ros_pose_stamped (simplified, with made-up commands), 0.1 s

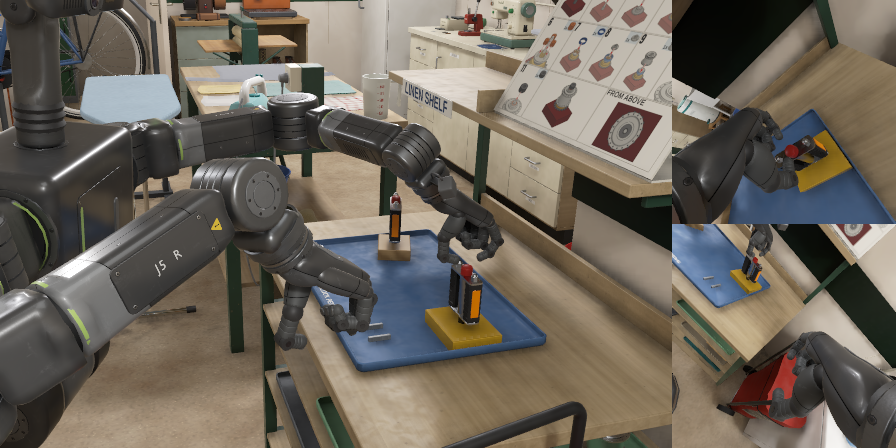R 426 -216 223, 0 0 -100, 82 58 0, 32, tips 16 15 109, 15 80 110, 6 43 74, -10 40 66, -22 39 59. L 621 212 138, 0 0 -100, -94 -35 0, 19, tips 17 -23 108, 17 -70 108, 7 -44 72, -10 -41 65, -21 -39 59. Base. Camera 494 -926 638, -8 93 -36, 100 9 1
right_pose: {position: {x: 0.4259, y: -0.2161, z: 0.2228}, orientation: {x: -0.461, y: -0.887, z: 0.002, w: 0.001}}
right_gripper: {position: 0.0318}
right_thumb: {thumb_x: 0.0160, thumb_y: 0.0147, thumb_z: 0.1087}
right_index: {index_x: 0.0154, index_y: 0.0795, index_z: 0.1095}
right_middle: {middle_x: 0.0061, middle_y: 0.0434, middle_z: 0.0739}
right_ring: {ring_x: -0.0098, ring_y: 0.0401, ring_z: 0.0659}
right_little: {little_x: -0.0217, little_y: 0.0392, little_z: 0.0592}
left_pose: {position: {x: 0.6213, y: 0.2118, z: 0.1379}, orientation: {x: -0.822, y: 0.570, z: 0.002, w: 0.001}}
left_gripper: {position: 0.0186}
left_thumb: {thumb_x: 0.0174, thumb_y: -0.0231, thumb_z: 0.1080}
left_index: {index_x: 0.0170, index_y: -0.0697, index_z: 0.1080}
left_middle: {middle_x: 0.0065, middle_y: -0.0436, middle_z: 0.0715}
left_ring: {ring_x: -0.0099, ring_y: -0.0405, ring_z: 0.0650}
left_little: {little_x: -0.0212, little_y: -0.0391, little_z: 0.0588}
base: {forward: 0.0000, left: 0.0000, turn_left: 0.000}

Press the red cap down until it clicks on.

right_pose: {position: {x: 0.4253, y: -0.2165, z: 0.2225}, orientation: {x: -0.461, y: -0.887, z: 0.002, w: 0.002}}
right_gripper: {position: 0.0322}
right_thumb: {thumb_x: 0.0159, thumb_y: 0.0146, thumb_z: 0.1087}
right_index: {index_x: 0.0153, index_y: 0.0796, index_z: 0.1095}
right_middle: {middle_x: 0.0067, middle_y: 0.0439, middle_z: 0.0741}
right_ring: {ring_x: -0.0099, ring_y: 0.0401, ring_z: 0.0659}
right_little: {little_x: -0.0216, little_y: 0.0392, little_z: 0.0593}
left_pose: {position: {x: 0.6201, y: 0.2111, z: 0.1393}, orientation: {x: -0.822, y: 0.570, z: 0.003, w: 0.001}}
left_gripper: {position: 0.0140}
left_thumb: {thumb_x: 0.0174, thumb_y: -0.0257, thumb_z: 0.1072}
left_index: {index_x: 0.0171, index_y: -0.0676, index_z: 0.1079}
left_middle: {middle_x: 0.0065, middle_y: -0.0435, middle_z: 0.0736}
left_ring: {ring_x: -0.0100, ring_y: -0.0401, ring_z: 0.0661}
left_little: {little_x: -0.0209, little_y: -0.0391, little_z: 0.0590}
base: {forward: -0.0001, left: -0.0001, turn_left: 0.000}
